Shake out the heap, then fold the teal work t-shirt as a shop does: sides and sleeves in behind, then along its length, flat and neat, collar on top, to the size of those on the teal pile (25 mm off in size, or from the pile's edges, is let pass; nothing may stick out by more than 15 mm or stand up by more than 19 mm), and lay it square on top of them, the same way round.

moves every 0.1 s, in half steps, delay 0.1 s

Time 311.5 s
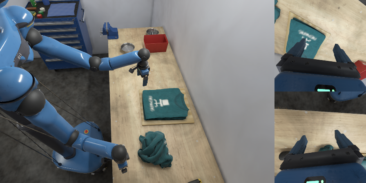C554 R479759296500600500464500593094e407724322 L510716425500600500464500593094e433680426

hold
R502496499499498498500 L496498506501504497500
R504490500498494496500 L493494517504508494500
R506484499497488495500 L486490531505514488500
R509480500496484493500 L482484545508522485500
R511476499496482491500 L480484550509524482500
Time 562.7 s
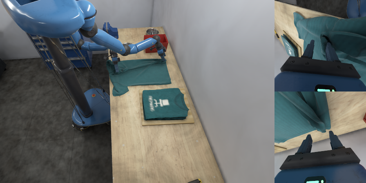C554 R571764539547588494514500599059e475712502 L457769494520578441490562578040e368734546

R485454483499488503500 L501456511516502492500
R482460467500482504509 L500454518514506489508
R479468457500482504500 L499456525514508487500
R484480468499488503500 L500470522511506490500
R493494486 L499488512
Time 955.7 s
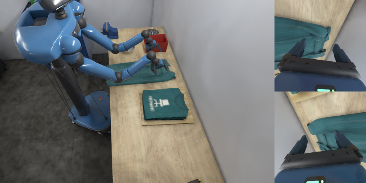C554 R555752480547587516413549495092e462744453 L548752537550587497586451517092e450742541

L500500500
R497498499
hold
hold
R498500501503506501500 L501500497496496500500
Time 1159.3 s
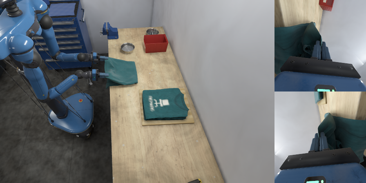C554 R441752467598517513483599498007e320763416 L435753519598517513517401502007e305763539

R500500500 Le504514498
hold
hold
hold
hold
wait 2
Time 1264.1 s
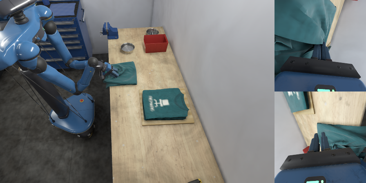C554 R461744458569572509429569491011e376766439 L456769497589543511543410506007e338773525

L483488497501500493500
L478486495502500490500
L474490497502500490500
L476492496502500490500
L476496496501500488500
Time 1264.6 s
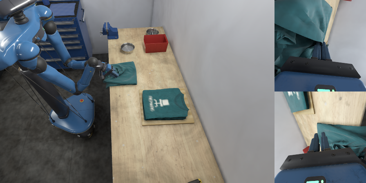C554 R461744458569572509429569491011e376766439 L450766496593535512535406504007e332774528

L474498497501500488500
L474500497501500488500
L476500496501500488500
L479500497501500493500
L486500498502500495500
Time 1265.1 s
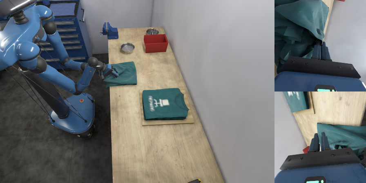C554 R461744458569572509429569491011e376766439 L443766495596526512526404503007e326775531

L493500499
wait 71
L500500500
hold
hold
hold
hold
hold
hold
hold
hold
hold
hold
hold
hold
hold
hold
hold
hold
hold
hold
hold
hold
hold
hold
hold
hold
hold
hold
hold
hold
hold
hold
hold
hold
hold
hold
hold
hold
hold
hold
hold
hold
hold
hold
hold
hold
hold
hold
hold
hold
hold
hold
hold
hold
hold
hold
hold
hold
hold
hold
hold
hold
hold
R502496504501500502500 L496500500499500498500
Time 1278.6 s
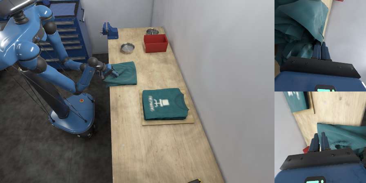C554 R461744458569572509429569491011e376766439 L442766495596525512524403503007e324775532

R504494509504502503500 L493500499500500496500
R507490514504502505500 L488500499500500496500
R510488515507502505500 L487500500500500496500
R511488517507502505500 L487498500501500493500
R511488517507502505500 L486500498501500493500
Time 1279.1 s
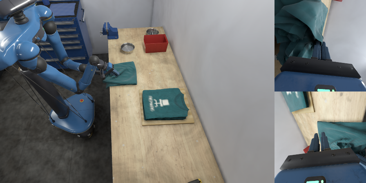C554 R463742461567574510426567494011e380764440 L440766495597522512521402503007e322775534

R510488520505502506500 L486502498500500496500
R510490520504500507500 L486500498500500496500
R508490521504500507500 L486500498502500495500
R507490519503500505500 L488502497502500495500
R507492514502500504500 L490502498500500496500
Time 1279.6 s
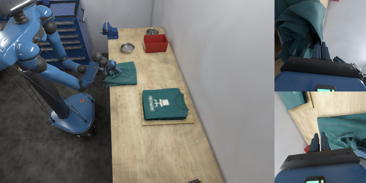C554 R466739466562577513422563498011e387760443 L436766494598516512516401502007e319775537

R505496511502500504500 L493500499500500496500
L496500500
R501498502
hold
hold
hold
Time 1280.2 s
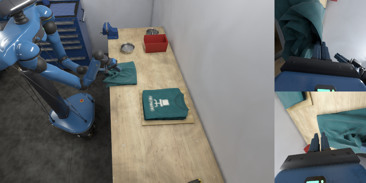C554 R467738468560579514421561499011e389758445 L434766494598513512513401502006e317775538

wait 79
L498498505
L497498512
L498496519
L497496526500498500500
L496498529
L497498526
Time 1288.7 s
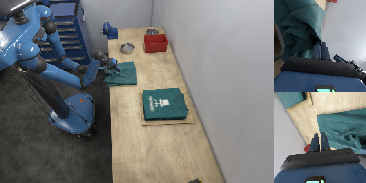C554 R467738468560579514421561499011e389758445 L434766498598514513513401502006e315775539

L497498526
L497502526
L497502526
L497502526
L497502521
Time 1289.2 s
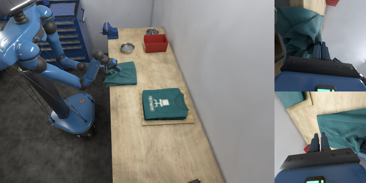C554 R467738468560579514421561499011e389758445 L433766505598514513514401502006e310774541

L499504516
L499502507
hold
hold
hold
hold
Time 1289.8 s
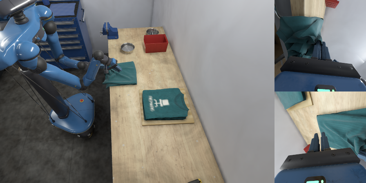C554 R467738468560579514421561499011e389758445 L433767508598514513513401502006e308773542

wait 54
R486504498499498494503
R469508495498498487507
R454516496495498480500
R444522494492498475506
R439526494491498473500
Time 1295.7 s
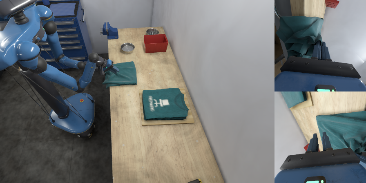C554 R459741468568572513428569496024e380763443 L433767508598514513513401502006e308773542

R440528496493498472504
R444530499497500475500
R445534500501500475504 L500500500
R445538502503500474500
R445540502504500476505
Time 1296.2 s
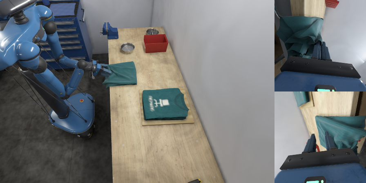C554 R443749467584553511448585493032e349774433 L433767509598514513513401502006e308773542

R448542503504500476500
R452546506504500476500
R457548508504500476500
R460548509503500474504
R461552512503500474500
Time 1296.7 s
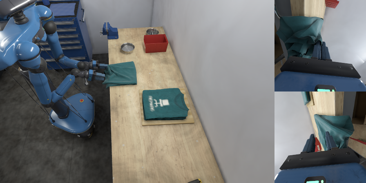C554 R430762468594532512469595497041e322772411 L433767509598514513513401502006e308773542

R464552513504500476500
R472542511502498481500
R482530509502498486500
R492516506
hold
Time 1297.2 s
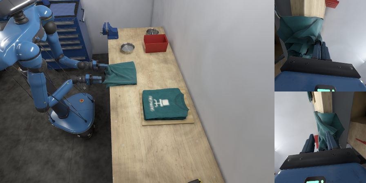C554 R422773471598513513487599498041e319768398 L433767508598514513513401502006e308773542

hold
hold
hold
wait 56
R502496495500502500497 L500502500501502502512
R504492489 L497504499499502503524
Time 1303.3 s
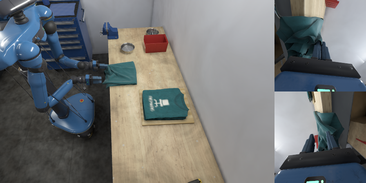C554 R422773471598514513486599498041e319768398 L433767508598514513514401502006e308773542

R503486488498502505500 L490506498
R503480483497502508500 L480508496500500500526
R506472481498500510490 L467508496
R510466484499500512488 L456508497
R511468490499500512500 L458502500
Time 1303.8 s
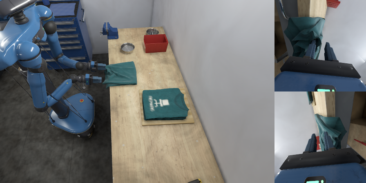C554 R424768467597520512480598497026e317768399 L427769508598515512514401502032e305773545

R511474495498500510500 L464498504501500502500
R513476496498500510500 L470494506499500503500
R512478497500500509500 L472494502499500503500
R505486497 L481496502
R501496497500500500497
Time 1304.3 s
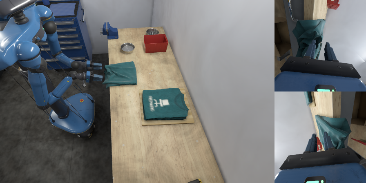C554 R427761466595529512471596497026e317770405 L418768508598516512516401502032e300770552

R500500500500500500500
R500500500
hold
hold
L500500500
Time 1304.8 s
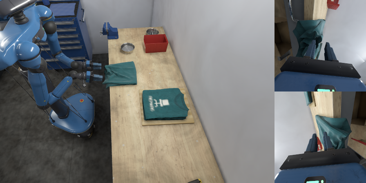C554 R427761465595529512471596497023e317770405 L418768509598516512516401502032e300770553

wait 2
R503494501499500503500 L504486505500500504497
R507488501499500507497 L512472512499500512492
R513480500499500512500 L522458518497500521500
R519474502498500514500 L529450524497500526487
R525472501498500514500 L533448522496500529500
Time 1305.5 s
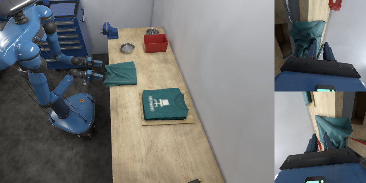C554 R429757466592537512464593496021e322772412 L422760513595530512530405504019e304772545

R530472503497500517496 L538452519496500529497
R537468502496500520500 L544456517497500526500
R544466503497500521500 L548458517497500526500
R551464504498502523500 L553460517497500526500
R559464502497502526495 L557464517497500526495
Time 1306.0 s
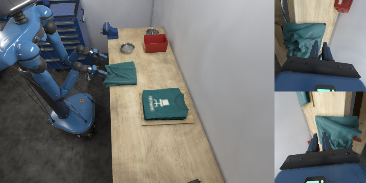C554 R440748466584553510447585493017e345775431 L434747517584553510553415507016e333774529

R563468502497500526500 L559472516497498526500
R564474504497500526500 L561478515497498526500
R564484504499500525500 L561484515494500525500
R563490505502500526500 L561490515492502524500
R563494507502500526500 L562494514492502524500
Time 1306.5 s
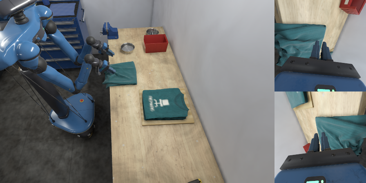C554 R457742467570571509430571492012e371768442 L450742521570571508570429510011e360767525

R563496507502498526503 L562496514492500524503
R553498503502498521500 L552498510494500521500
R537498502503500514500 L537498507495500513500
R517498503 L517498503496500506495
R503498501501500502495
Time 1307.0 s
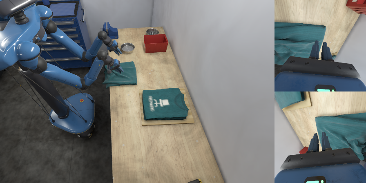C554 R471742469555583511417556493015e391756445 L464742524556583503582444513014e379755527

hold
hold
hold
hold
hold
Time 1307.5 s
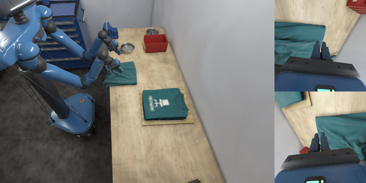C554 R471742469555583511417556493009e392756445 L463742524556583502582444513009e380755528

hold
hold
hold
R510510502499500503500 L512510501502500504500
R522520505498500505503 L522520500502500508503
R532532507496500511503 L531532500501500511503
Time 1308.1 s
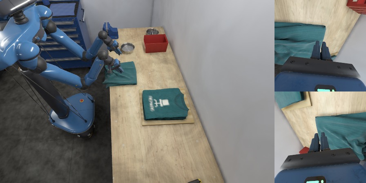C554 R472743469553584511416554492009e392755446 L465743524555584503583445513009e381754528

R537542508495500513503 L538542501500500513503
R537546508495500513503 L541548502501500515503
R537546508495500513494 L538548504501500515503
R535546508495498513500 L535548503503500514503
R533550508496498511487 L535548503502500513491
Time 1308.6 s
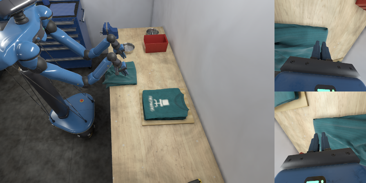C554 R481754471543590507411544490012e397751446 L474754525544590503589456513009e385750528

R534552506496500511500 L534552501501500511500
R532554507496500511500 L532554502501500511500
R525554506497500508500 L523554502500500509500
R514554502499500507500 L514554502500500509500
R507544501500500504500 L507546501
